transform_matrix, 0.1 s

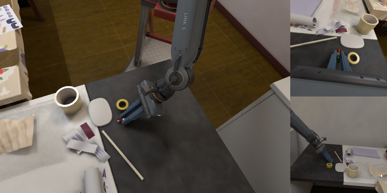R 808 31 17, 43 -51 -74, -77 -64 0, 15. Camera 1018 157 634, -47 -13 -87, -37 93 6
matrix: 0.480 -0.765 0.429 0.808 -0.570 -0.644 -0.511 0.031 0.667 0.001 -0.745 0.017; gripper: 0.015

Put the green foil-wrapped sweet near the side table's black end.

matrix: 0.479 -0.766 0.428 0.808 -0.571 -0.643 -0.511 0.032 0.667 0.000 -0.745 0.021; gripper: 0.012
